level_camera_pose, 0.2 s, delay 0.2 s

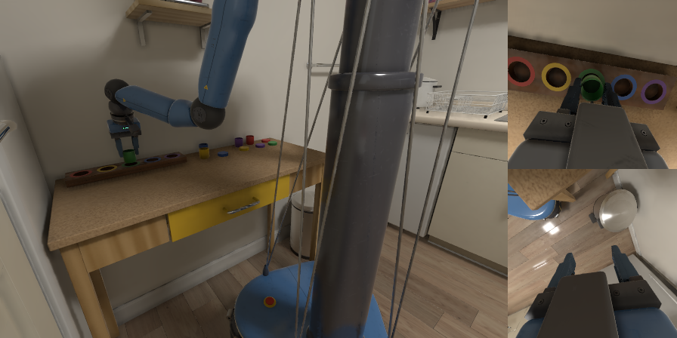R 405 258 1105, -3 99 9, -30 -10 95, 70. L -467 243 843, -17 96 24, 82 0 58, 41. Base. Camera 1078, -1 36 93, 100 2 0
R601565526497599509470490595070 L383561461483596524582500558041 B500500500

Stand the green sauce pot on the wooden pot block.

L383562460483596524582500558039
